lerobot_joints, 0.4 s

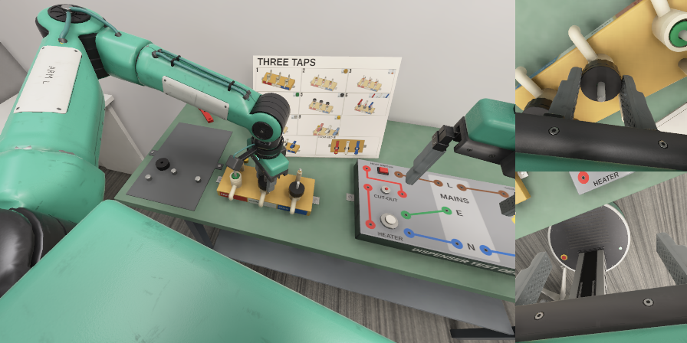R joints 114 45 -84 127 -63 97 -95, 395 -156 288, 0 0 -100, 0 -100 0, 110. L joints 102 43 -110 128 90 -76 -130, 434 156 73, 0 0 -100, 56 83 0, 40. Torso joints 615. Base. Head 25 52. Camera 123 31 545, 55 26 -79, 43 -90 0
{"right_j1.pos": 113.6, "right_j2.pos": 44.9, "right_j3.pos": -84.1, "right_j4.pos": 127.4, "right_j5.pos": -62.9, "right_j6.pos": 97.2, "right_j7.pos": -94.9, "right_grip.pos": 100, "left_j1.pos": 101.7, "left_j2.pos": 43.1, "left_j3.pos": -109.9, "left_j4.pos": 128.0, "left_j5.pos": 89.5, "left_j6.pos": -75.7, "left_j7.pos": -130.3, "left_grip.pos": 37, "t1.pos": 614.8, "forward.pos": 0.0, "left.pos": 0.0, "turn_left.pos": 0.0, "pan.pos": 25.2, "tilt.pos": 52.0}

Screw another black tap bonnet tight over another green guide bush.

{"right_j1.pos": 113.6, "right_j2.pos": 44.9, "right_j3.pos": -84.1, "right_j4.pos": 127.3, "right_j5.pos": -62.9, "right_j6.pos": 97.2, "right_j7.pos": -94.9, "right_grip.pos": 100, "left_j1.pos": 101.6, "left_j2.pos": 43.2, "left_j3.pos": -109.6, "left_j4.pos": 127.9, "left_j5.pos": 89.5, "left_j6.pos": -76.0, "left_j7.pos": -155.3, "left_grip.pos": 50, "t1.pos": 614.7, "forward.pos": 0.1, "left.pos": 0.0, "turn_left.pos": 0.0, "pan.pos": 25.2, "tilt.pos": 52.0}
